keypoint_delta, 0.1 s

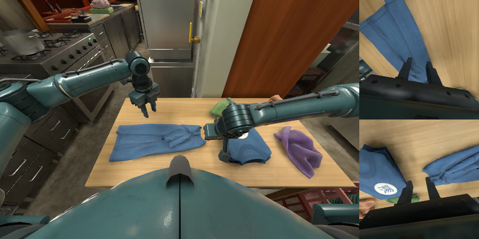R 140 414 266, 0 94 35, -100 2 -4, 34. L -131 375 373, 0 100 0, 59 0 80, 37. Base. Head 0 49. Camera 1306, 0 75 66, 100 0 0

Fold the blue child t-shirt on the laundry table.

R485510500500498504500498503 L528508504503500492497500508 E500500
